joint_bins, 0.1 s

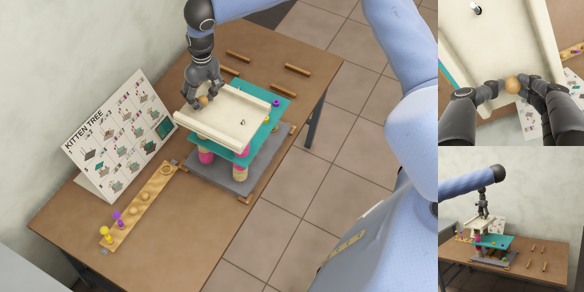R joints 107 37 -110 102 -78 11 83, 775 -205 379, 0 0 -100, 32 95 0, 22, tips 0 -22 175, 15 20 177, -15 23 178. Torso joints 793. Base. Camera 112 474 1501, 37 -42 -83, -76 -65 -1

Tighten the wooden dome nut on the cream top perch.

126 128 131 128 125 125 163 12 128 128 128 128 128 128 128 128 128 128 128 128 128
